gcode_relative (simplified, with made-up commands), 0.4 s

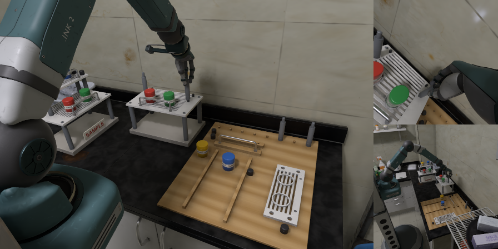R 711 -65 226, 3 1 -100, 99 -13 2, 10, tips 14 36 125, 22 61 126, 4 60 126. Base. Camera -147 -313 601, 81 24 -53, 25 -97 -6

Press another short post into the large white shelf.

G91 G1 X0.1 Y0.2 Z-6.4 A0.0 B0.0 C0.0 S0.0
